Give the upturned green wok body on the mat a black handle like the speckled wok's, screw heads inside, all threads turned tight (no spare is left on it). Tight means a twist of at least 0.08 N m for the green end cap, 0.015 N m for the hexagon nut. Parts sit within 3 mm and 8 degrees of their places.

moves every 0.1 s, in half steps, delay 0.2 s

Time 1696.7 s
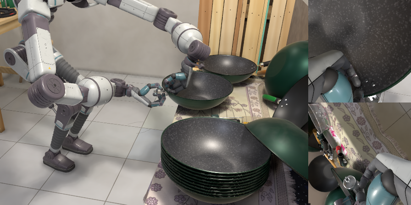C528 R517678623589455504541576450000t524544633i527574635m509554592e395648555 L518676625411540478472414458000t524456633i527427635m509446593e520615733

R502500500472516493500
R500502502474514491500
R502502500474514491500
R504500499474512493500
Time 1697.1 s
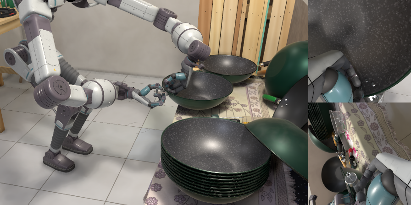C528 R517678623587452505538562431000t524544633i527574635m509554592e399652560 L518676625411540478472414458000t524456633i527427635m509446593e520615733

R502500500483508495500
hold
R500500500
hold
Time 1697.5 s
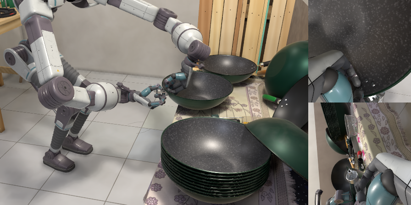C528 R517678623586449506535551421000t524544633i527574635m509554592e401654563 L518676625411540478472414458000t524456633i527427635m509446593e520615733

Rt500502500i500498500
Rt500505500i500495500
R502500498
Rt500504500i501495500
Rt500500499i500499500
Rt500502498i500497498m500500499
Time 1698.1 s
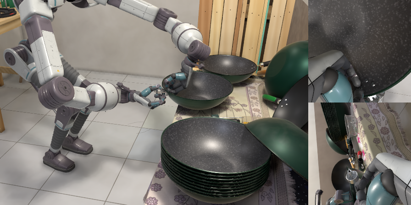C528 R517678623586449506535551421000t524547634i527570636m509554592e401654563 L518676625411539478472414458000t524456633i527427635m509446593e520615733

Rt501505497i501495497m500499496
Rt501507496i501494496
Rm500500496
Rt501507497i501493496m500500496
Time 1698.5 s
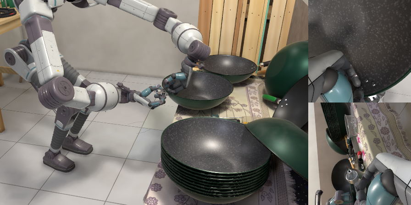C528 R517678623586449506535551421000t524546633i527570636m509553589e401654563 L518676625411539478472414458000t524456633i527427635m509446593e520615733

Rm500500496
Rm500500496
hold
R500500500502498502500m500500496
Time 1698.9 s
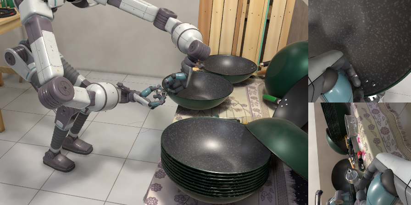C528 R517678623586449506535551421000t524546633i527570636m509554585e401654563 L518676625411539478472414458000t524456633i527427635m509446593e520615733

R498498500515492505500e497490486
R498498502528488507500
R498498502532484508500m500501498
R498498502535482509500
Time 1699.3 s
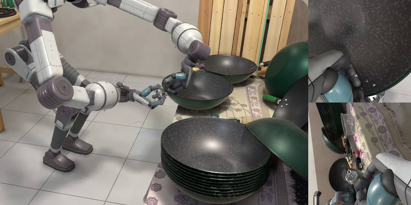C528 R517678623587451504537560429000t524547633i527570636m509554581e400652560 L518676625411539478472414458000t524456633i527427635m509446593e520615733

R498498500535484509500
R498500502535484509500m500501499
R498500500535482509500
R498498500533482510500e483468467
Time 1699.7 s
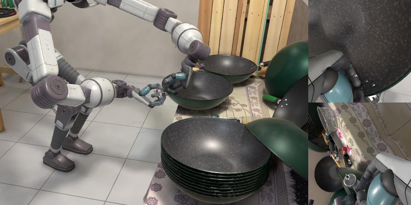C528 R517678623589455503540578452000t523547633i527569635m509555579e395649555 L518676625411539478472414458000t524456633i527427635m509446593e520615733

R498498500532482508500
R498498498530484508500
R500498498520490506500
hold
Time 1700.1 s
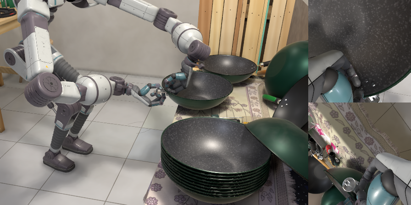C528 R517678624591460504540589478000t523547633i527569635m509556579e391643549 L518676625411539478472414458000t524456633i527427635m509446593e520615733

hold
Rt502505498i501495498
Rt500502499i500498499
Rt500499500i500501500
hold
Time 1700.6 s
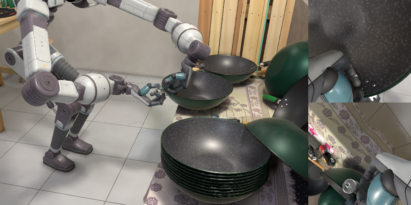C528 R517678623592461504539590482000t523547633i527569636m509556579e391642548 L518676625411539478472414458000t524456633i527427635m509446593e520615733

Rt500498500i500501500
Rt500498500i500502500
Rt500497500i500503500
Rm500499505
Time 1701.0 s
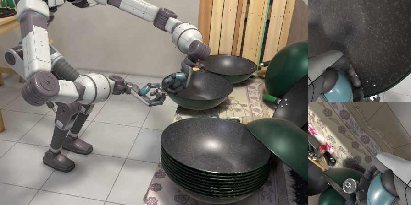C528 R517678623592461504539590481000t523545633i527571635m509556579e391642548 L518676625411540478472414458000t524456633i527427635m509446593e520615733

Rt501499500m500498509
Rm500498509
R500500500498500498500m500500508
R498502500489506496500m500501505
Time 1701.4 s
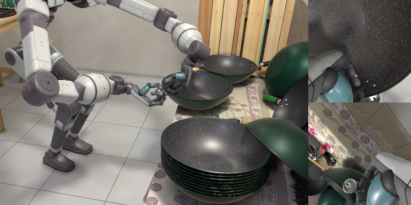C528 R517678623592461504539590481000t524544633i527573636m509554587e391642548 L518676625411539478472414458000t524456633i527427635m509446593e520615733

R498504500478512494500m500501504
R500502500472514493500
R500500500472514493500
R500502500472514493500e521518522
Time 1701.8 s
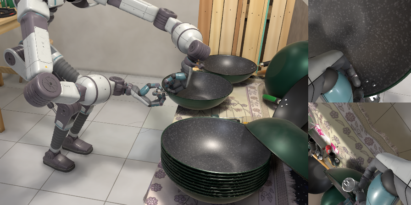C528 R517678623590458504541584464000t524544633i527573636m509554592e393645551 L518676625411540478472414458000t524456633i527427635m509446593e520615733

R500502500472514491500
R502500500472514491500
R500502500472514493500
R502502500472514493500
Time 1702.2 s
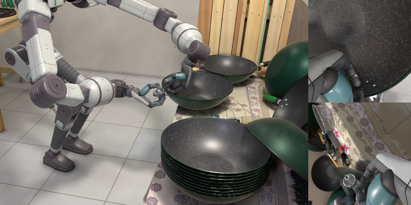C528 R517678623589454504540573445000t524544633i527573636m509554593e396649556 L518676625411540478472414458000t524456633i527427635m509446593e520615733

R502500500472514491500
R502500500472514491500
R502500500474514493500e521512522
R502500500485510495500
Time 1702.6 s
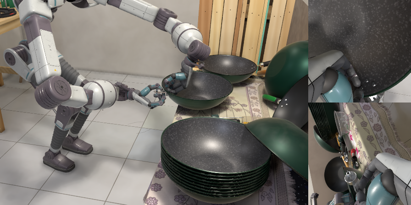C528 R517678623587451506537557427000t524544633i527573635m509554593e400653561 L518676625411540478472414458000t524456633i527427635m509446593e520615733

hold
R500500500
hold
Rt500502500i500498500
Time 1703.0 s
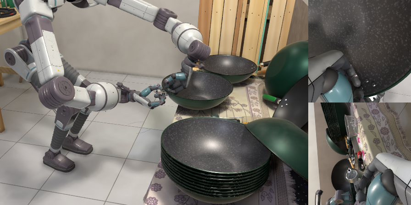C528 R517678623586449505535551422000t524544633i527573635m509554593e402653563 L518676625411540478472414458000t524456633i527427635m509446593e520615733

R500500498500498500500t500505500i500495500
R499500496
Rt500504500i500495500
Rt500500499i500499499
Rt501502498i501497498m500500499
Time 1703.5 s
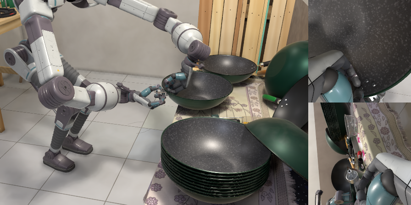C528 R517678623586449506536551422000t524547634i527570636m509554593e401653562 L518676625411539478472414458000t524456633i527427635m509446593e520615733

Rt501505497i501494496m500499496
Rt501507497i501493496
Rm500500496
Rm500500496
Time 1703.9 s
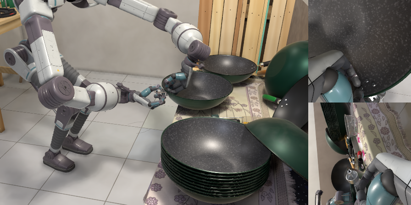C528 R517678623586449506536551422000t524547633i527570636m509554589e401653562 L518676625411539478472414458000t524456633i527427635m509446593e520615733

Rm500500496
Rm500500496
hold
R500500500502498502500m500500496
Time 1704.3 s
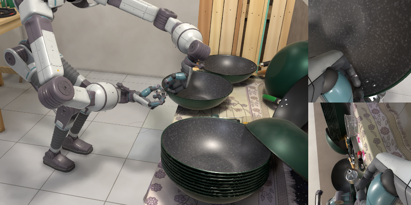C528 R517678623586449506536551422000t524547633i527570636m509554584e401653562 L518676625411539478472414458000t524456633i527427635m509446593e520615733

R500500500513492504500
R498500500528488507500m500500496
R498500500535484509500
R498500500535482509500m500501498
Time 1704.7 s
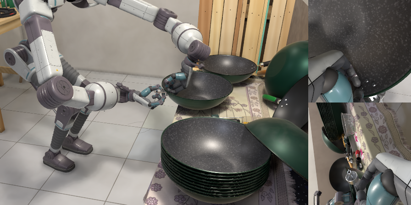C528 R517678623587451505538563432000t524547633i527570636m509554580e399652560 L518676625411539478472414458000t524456633i527427635m509446593e520615733

R498498500533482510500
R498498500533484510500e486474470
R498498500535484509500
R500498500535482509500
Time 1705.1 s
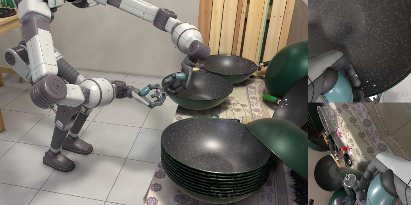C528 R517678623589455504541578452000t524547634i527570636m509555579e395647554 L518676625411539478472414458000t524456633i527427635m509446593e520615733

R500498500535482509500
R500498500530484508500
R500500500518490507500
R500500500507496503500
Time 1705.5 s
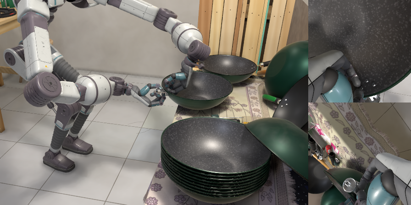C528 R517678623591460504540589479000t523547634i527570636m509555579e391642548 L518676625411539478472414458000t524456633i527427635m509446593e520615733

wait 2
Rt502505497i501495497m500501500
Rt500502499i500498499m500501500
Rt500499500i500501500m500499500
Rm500499500
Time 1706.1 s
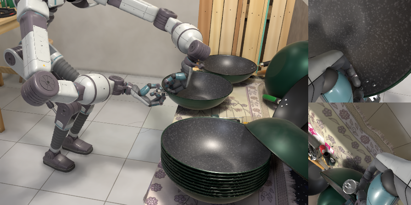C528 R517678623592461504540590482000t523547633i527570636m509556579e390642547 L518676625411539478472414458000t524456633i527427635m509446593e520615733

Rt500498500i500502500
Rt500497500i499503500m500500504
Rt501497500i500503500m500500507
Rm500498509
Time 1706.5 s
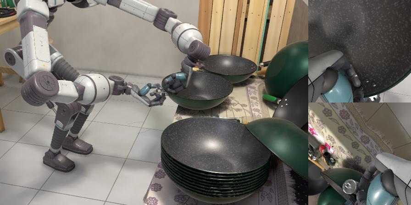C528 R517678623592461504540590482000t523546634i527571636m509555579e390642547 L518676625411539478472414458000t524456633i527427635m509446593e520615733

R500500500498500498500m500499509
R500500498487506496500m500500507
R498502498476512495500
R498504500472514493500
